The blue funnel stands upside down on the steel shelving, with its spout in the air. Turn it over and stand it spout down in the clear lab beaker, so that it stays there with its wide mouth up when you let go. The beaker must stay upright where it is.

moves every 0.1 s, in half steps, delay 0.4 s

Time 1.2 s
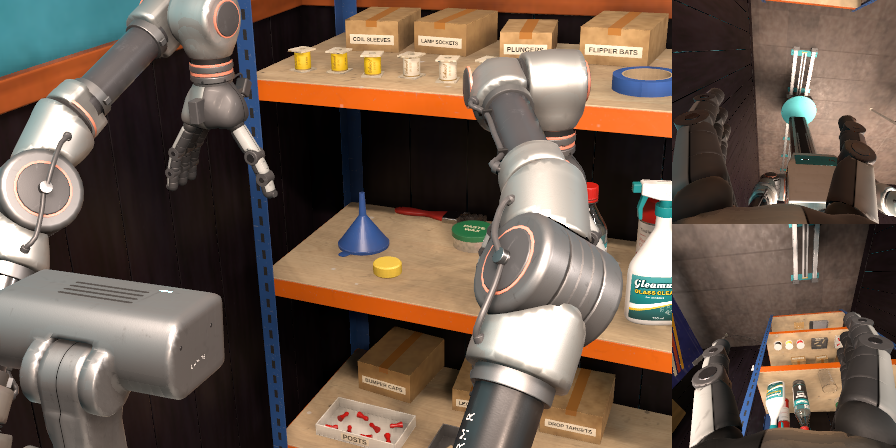C523 R560626512500600500411500545126t500425645i523574647m500574647r477574647e542593432 L453610555500600500589500455126t500576645i523426647m500426647r477426647e404593502

hold
R500504500 L500504500
R500512500e500514500 L500514500e500514500
R500524500e498528501 L500526500e502530499
R500538500e498538501 L500538500e502540499
R501548502e503542497 L501546502e496540500
R500554500e507542495 L500552500e489538500
R500548500e503540497 L500548500e493538498
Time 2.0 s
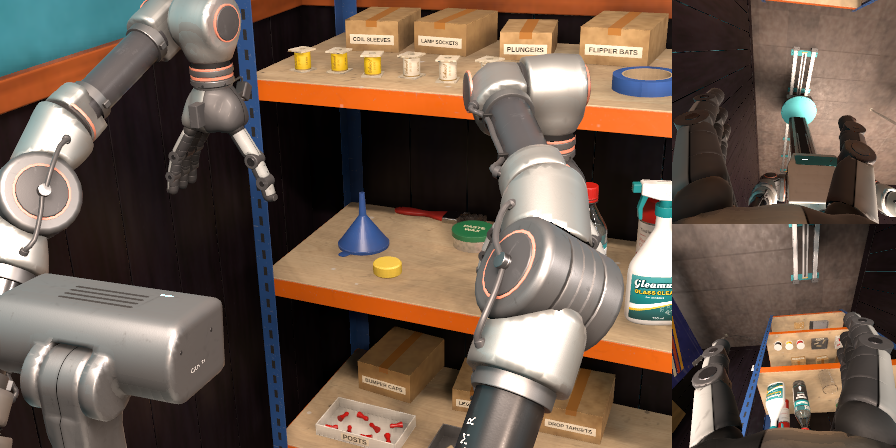C523 R560630512500600500411500545126t500425645i523574647m500574647r477574647e542596432 L453613555500600500589500455126t500576645i523426647m500426647r477426647e403596502

R500540500e500540500 L500542500e498540501
R500538500e500540500 L500540500e498540501
R500538500e500540500 L500538500e500540500
R500538500e500540500 L500538500e502540499
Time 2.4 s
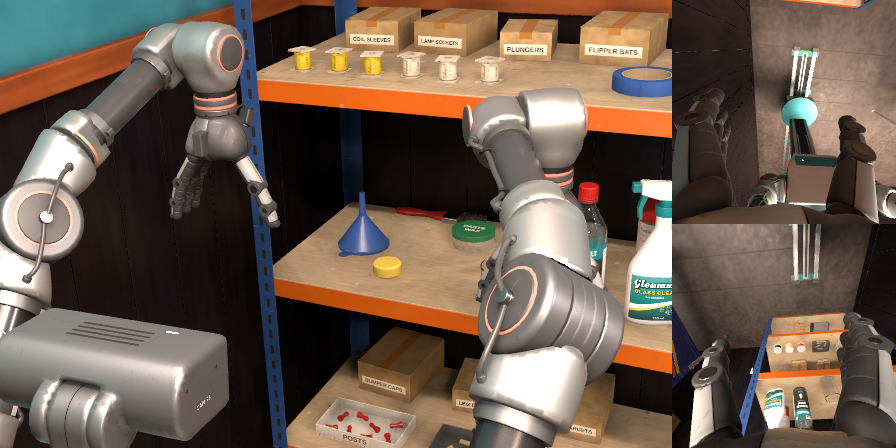C523 R560641512500600500411500545126t500425645i523574647m500574647r477574647e543605431 L453624555500600500589500455126t500576645i523426647m500426647r477426647e402605501

R500538500e500540500 L500538500e500540500
R500538500e500540500 L500538500e500540500
R500538500e498540501 L500538500e502540499
R500540500e500540500 L500540500e500540500
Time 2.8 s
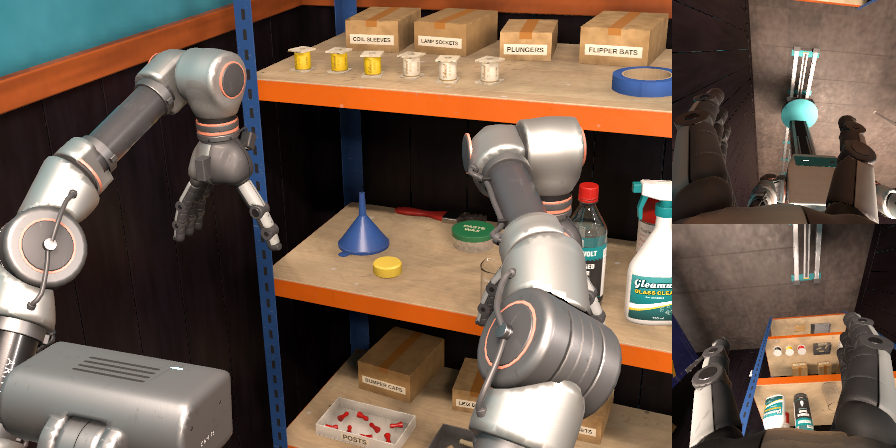C523 R560649512500600500411500545126t500425645i523574647m500574647r477574647e543613431 L453633555500600500589500455126t500576645i523426647m500426647r477426647e402613501

R500538500e500540500 L500538500e500540500
R500538500e498540501 L500538500e500540500
R500534500e496540501 L500534500e506542500
R500522500e493536505 L500524500e511540500
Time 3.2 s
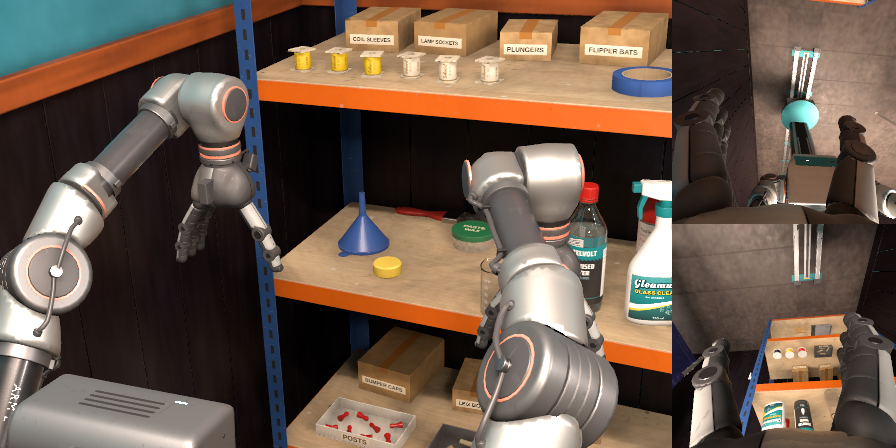C523 R560658512500600500411500545126t500425645i523574647m500574647r477574647e543622431 L453641555500600500589500455126t500576645i523426647m500426647r477426647e402622501

R500510500e495520504 L500510500e509522501
hold
hold
hold
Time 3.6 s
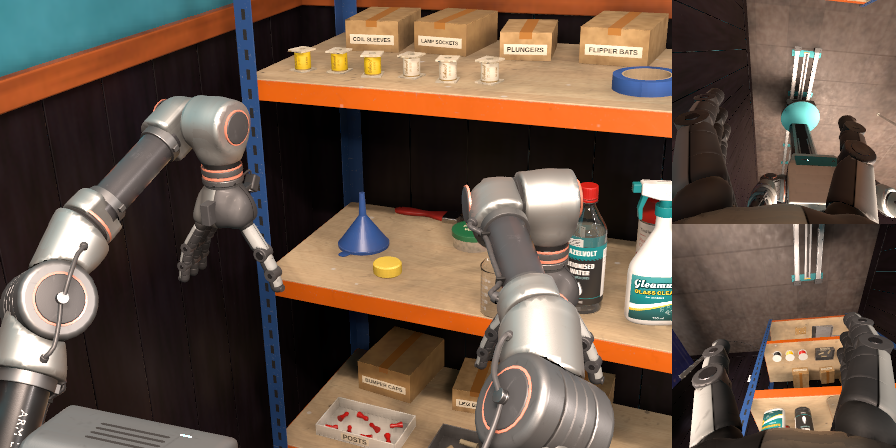C523 R560665512500600500411500545126t500425645i523574647m500574647r477574647e542631432 L453648555500600500589500455126t500576645i523426647m500426647r477426647e403631502

hold
R499500503501504504500 L501506515510496498500t500498500i500502500m500502500r500502500
R496498506505508507500 L505514530523492498500t500492500i500508500m500508500r500508500e475492497
R495496508508512510500e522510496 L507522547535488497500t500488500i500512500m500512500r500512500e465492498
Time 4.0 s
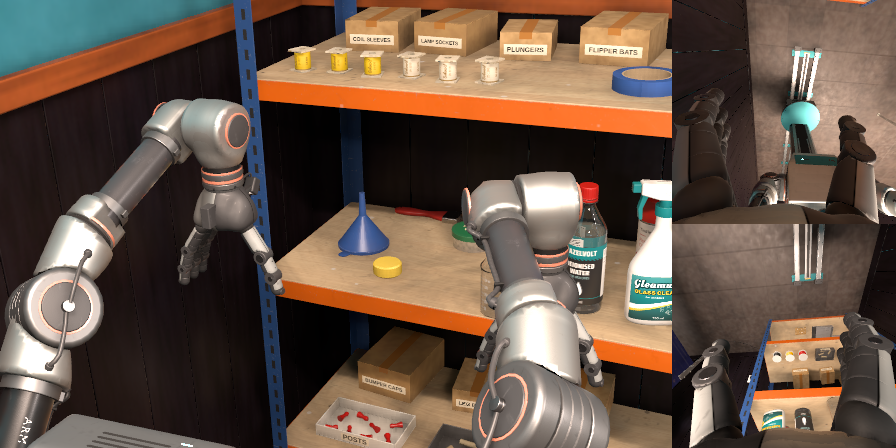C523 R560665512500600500411500545126t500425645i523574647m500574647r477574647e542631432 L453648555500600500589500455126t500576645i523426647m500426647r477426647e404632502

R493496511510514515500e530514495 L511528562545484496500t500489500i500511500m500511500r500511500e455492500
R492498514510518520500e531514497 L516534571552484495500t500491500i500511500m500511500r500511500e453498505
R491496516510520520500e529516498 L518540576555486494500t500493500i500511500m500511500r500511500e454508515
R491494516510520522500e528516496 L518546581557488491500t500494500i500511500m500511500r500511500e457518523
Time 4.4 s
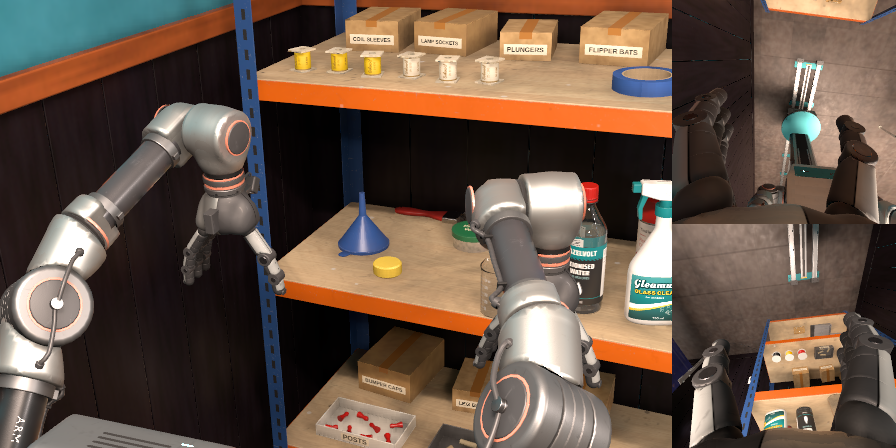C523 R559664513496600503413495550126t500425645i523574647m500574647r477574647e544632432 L454651562501599515592505461118t500569645i523434647m500434647r477434647e399631501

R489494517509520522500e524514495 L519548585558490489500t500494500i500511500m500511500r500511500e466526528
R490494519509522524500e524514495 L523550588558492489500t500493500i500511500m500511500r500511500e477530530
R491496521508522527500e526516494 L525552589558494489500t500492499i500511500m500511500r500511500e486534531
R490494519508522527500e526516494 L525554589557496487500t500491499i500512500m500512500r500512500e497536531
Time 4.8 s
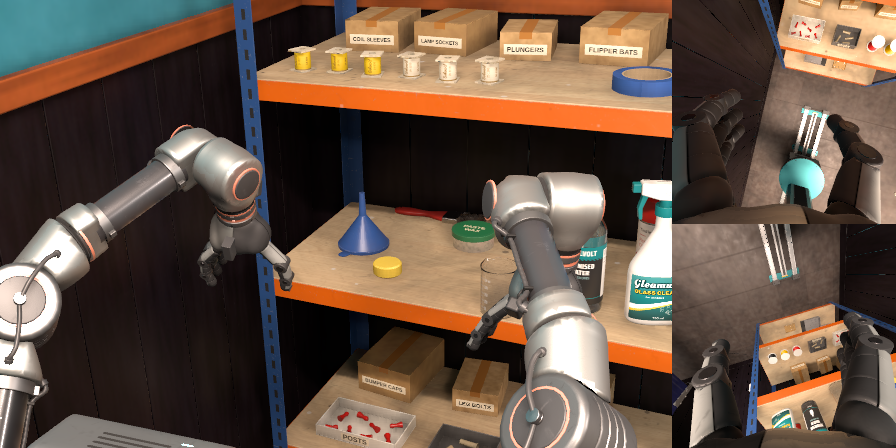C523 R556663517480597514425476562126t500425645i523574647m500574647r477574647e550636431 L458661581501582557596514477093t500559646i523448647m500448647r477448647e390632504

R488494519508520527500e526518494 L526552591554500486500t500490500i500512500m500512500r500512500e505544535
R490494519506520526500e528522496 L523550590550504485500t500490500i500505500m500505500r500505500e514548536
R490496519506518526500e528524496 L522546590547506484500t500490500i500505500m500505500r500505500e517558539
R490496519506518526500e528524496 L521542588543506484500t500490500i500503500m500503500r500503500e522562536
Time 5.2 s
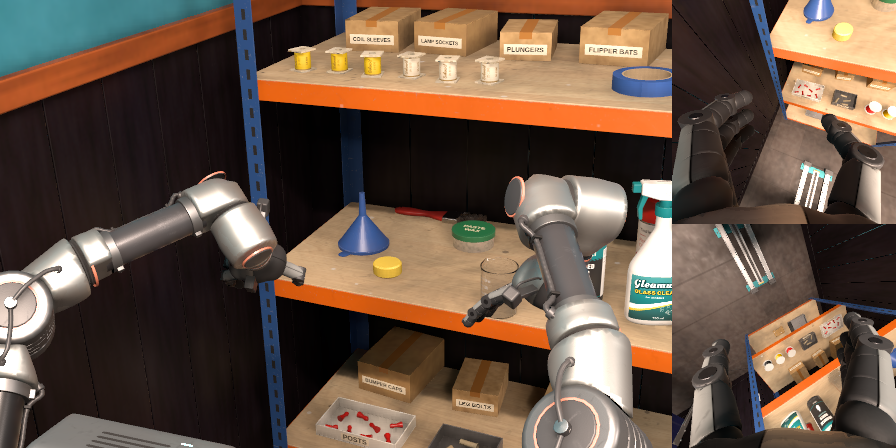C523 R554662521467592522440461570126t500425645i523574647m500574647r477574647e555639430 L463670599504556583598513486075t500552645i523459647m500459647r477459647e388639511

R492494518503516525500e525528497 L519536585539506483500t500489500
R493496515502514521500e523524500 L515528573533508485500t500492499i500506499m500506499r500506499
R493498511503510518500 L513522562528508489500t500499500i500501500m500501500r500501500
R494498507502508512500 L506514545521504492500t500498500i500501500m500501500r500501500
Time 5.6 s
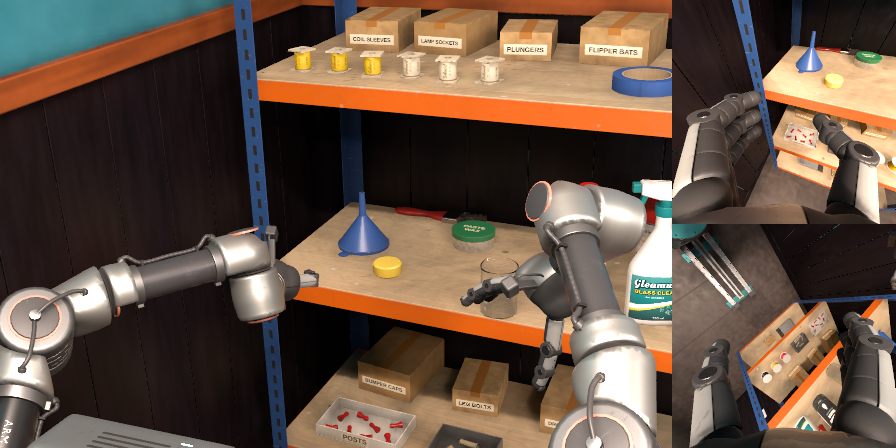C523 R551660526454583532460448576126t500425645i523574647m500574647r477574647e561644430 L468679619512524596599507486057t500541645i523467647m500467647r477467647e391652519

R498498505501504508500 L504508528512502493500t500498500i500499500m500499500r500499500
L503504514t500497500
R498500501501500502500
hold
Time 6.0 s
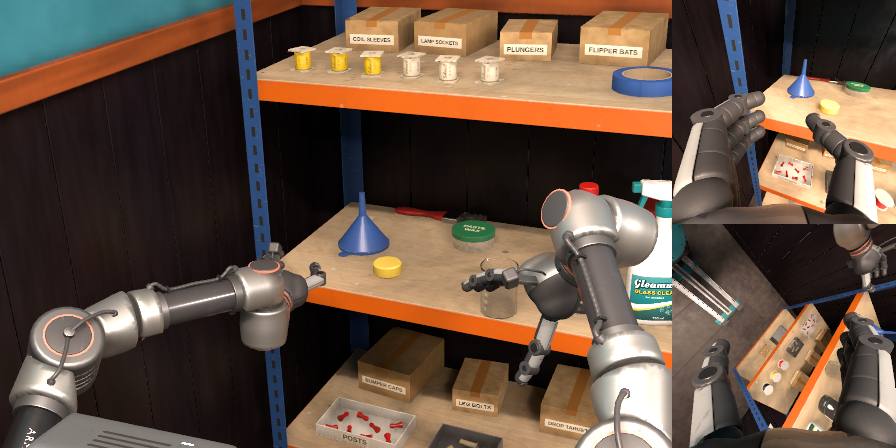C523 R550659528446576537474443578126t500425645i523574647m500574647r477574647e565647429 L471683632518503598598501482048t500536645i523470647m500470647r477470647e398661524

L498500501
hold
B507500500
B518500500
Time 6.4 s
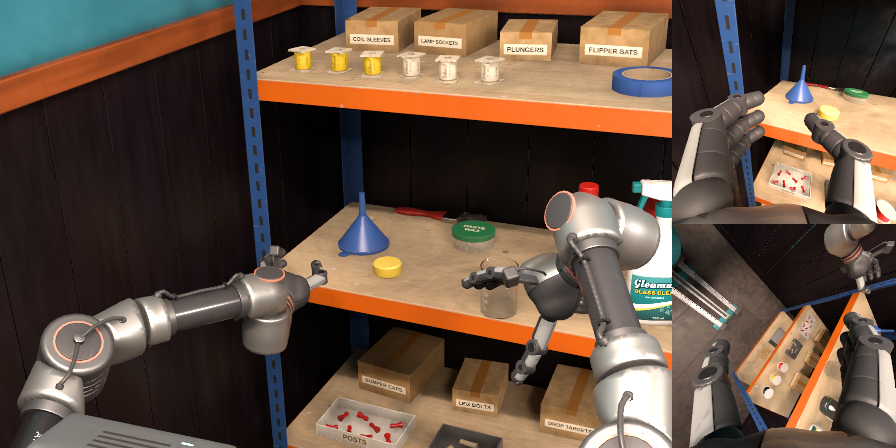C523 R549659529445574538475442578126t500425645i523574647m500574647r477574647e565648429 L472683634518500598598500482046t500533645i523469647m500469647r477469647e399663524

B531500500
B543500499
B552500499
B558500499
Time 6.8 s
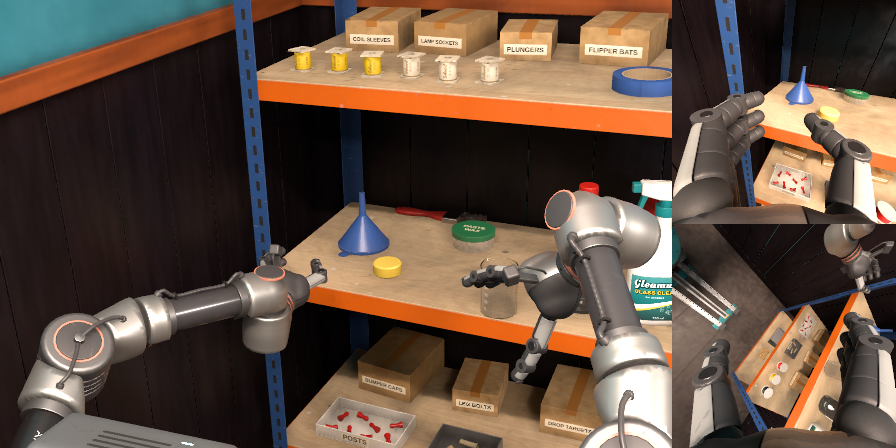C523 R550658531445574538475442577126t500425645i523574647m500574647r477574647e567648432 L473682636518500598598500482046t500533645i523469647m500469647r477469647e400663527

B562500500
B563500500
B561501499
B557501499
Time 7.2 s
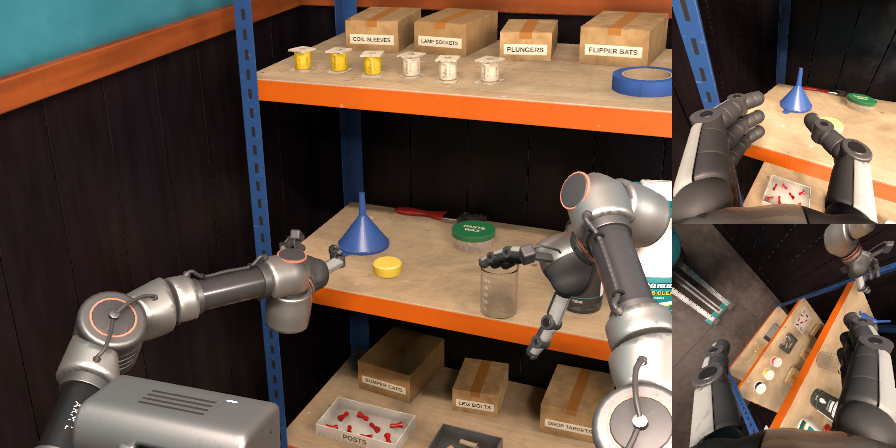C523 R561659551445574538475442578126t500425645i523574647m500574647r477574647e576648451 L483683656518500598598500482046t500533645i523469647m500469647r477469647e410663547

B550500499
B540500500
B528500500
B516500500
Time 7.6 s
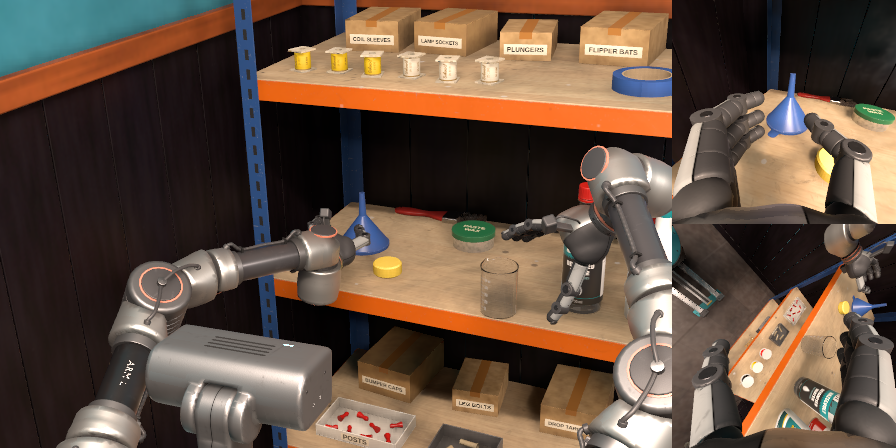C523 R574659578445574538475442578126t500425645i523574647m500574647r477574647e588648475 L497684683518500598598500482046t500533645i523469647m500469647r477469647e423663571

hold
hold
hold
hold
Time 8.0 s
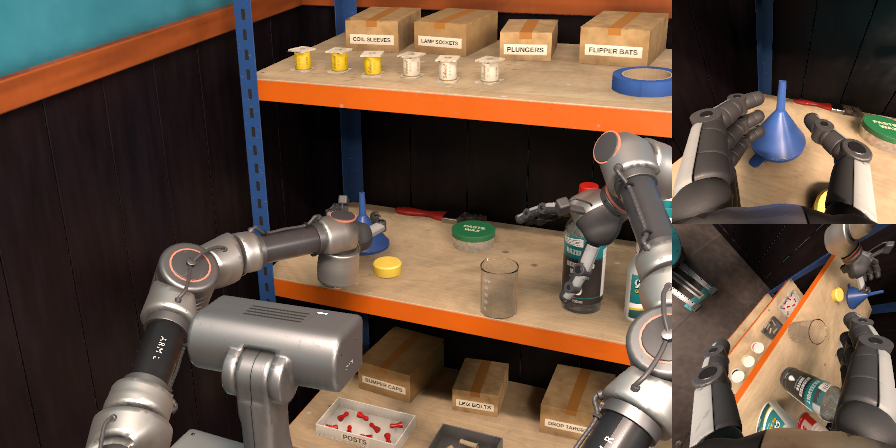C523 R579660587445574538476442578126t500425645i523574647m500574647r477574647e594648487 L502684693518500598598500482046t500533645i523469647m500469647r477469647e429663583

hold
hold
hold
hold
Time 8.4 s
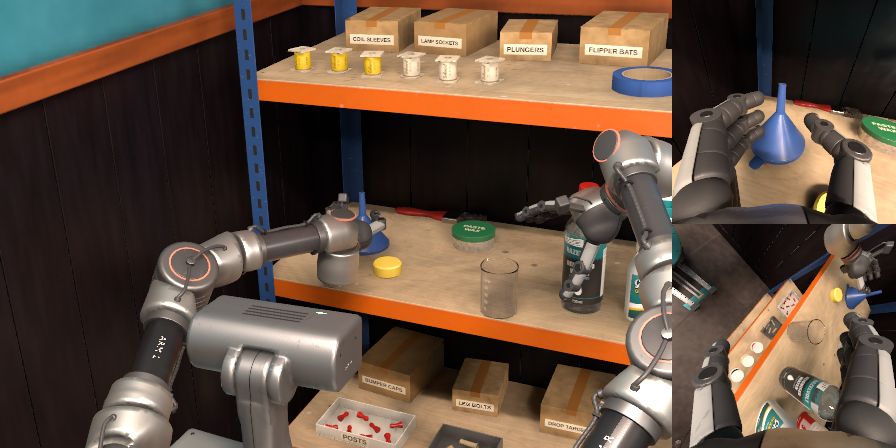C523 R579659586445574538476442578126t500425645i523574647m500574647r477574647e594648487 L502683692519500598598500481046t500533645i523469647m500469647r477469647e429663583

hold
hold
hold
hold
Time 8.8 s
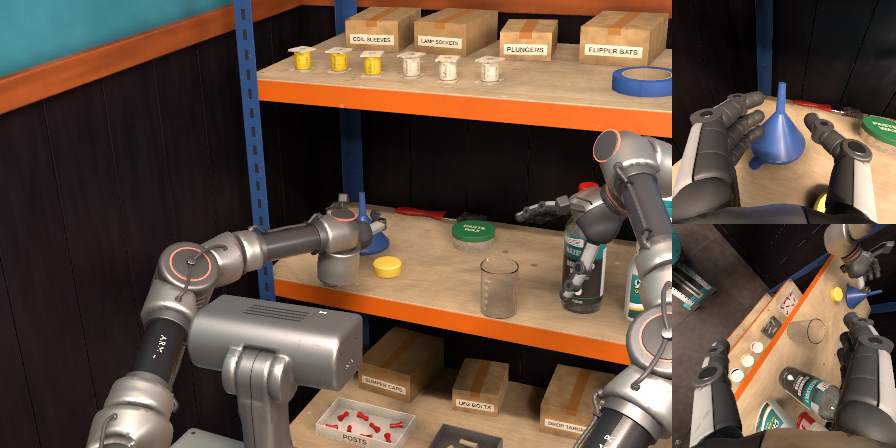C523 R579659587445574538476442578126t500425645i523574647m500574647r477574647e594648487 L502683692519500598598500481046t500533645i523469647m500469647r477469647e429663583

hold
L498502516500504500500t500495500i500505500m500505500r500505500
L497504531500510500500
L498506546500512500500t500495500i500505500m500505500r500505500
L501504551500512500500t500494500i500505500m500505500r500505500
L505504547501510502500t500494500i500505500m500505500r500505500
L507502540t500494500i500505500m500505500r500505500
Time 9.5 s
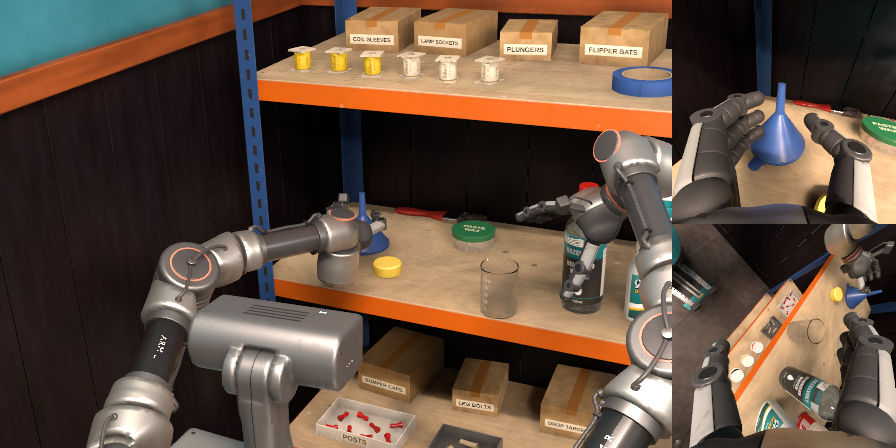C523 R579659587445574538476442578126t500425645i523574647m500574647r477574647e594648487 L502683695521500598598500479043t500532645i523471647m500471647r477471647e429665584

L507500529500502500500t500494500i500505500m500505500r500505500
L505500518t500494500i500505500m500505500r500505500
L501498508t500494500i500505500m500505500r500505500
Lt500494500i500505500m500505500r500505500
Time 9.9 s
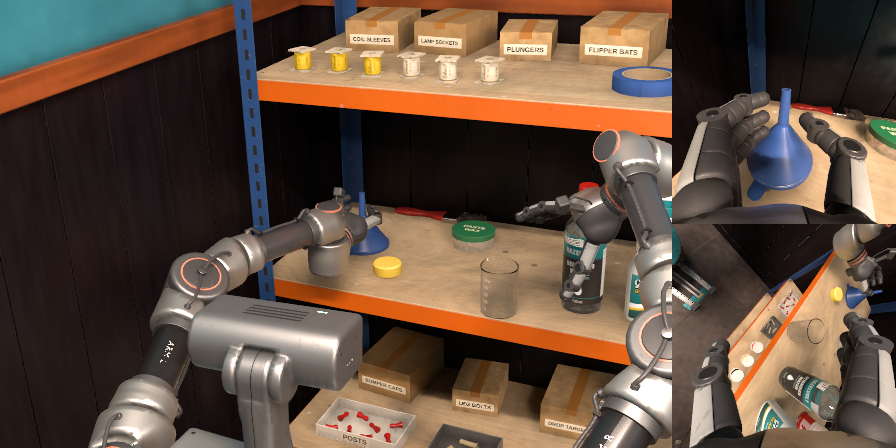C523 R579659587445574538475442578126t500425645i523574647m500574647r477574647e594648487 L502685705528500596596500472031t500525645i523477647m500477647r477477647e436672585

Lt500494500i500505500m500505500r500505500
Lt500494500i500505500m500505500r500505500
Lt500499500i500505500m500505500r500500499
Li500505500m500500499
